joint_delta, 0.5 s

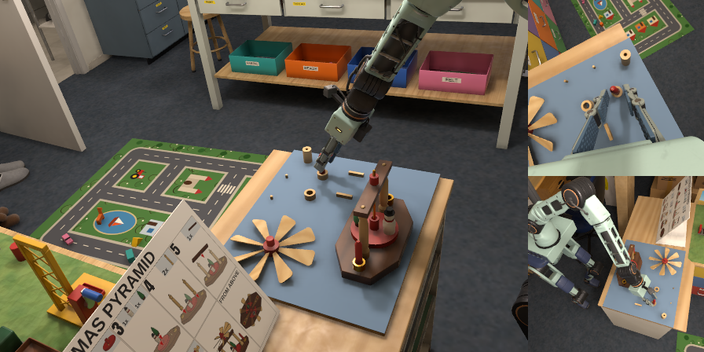R joints -10 53 -21 98 -98 -15 -72, 674 -55 71, 47 -2 -88, -7 -100 -1, 34. Torso joints 339. Camera 165 797 788, 52 -61 -60, -82 -55 -14

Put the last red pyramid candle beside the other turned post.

R500500500500500500500466
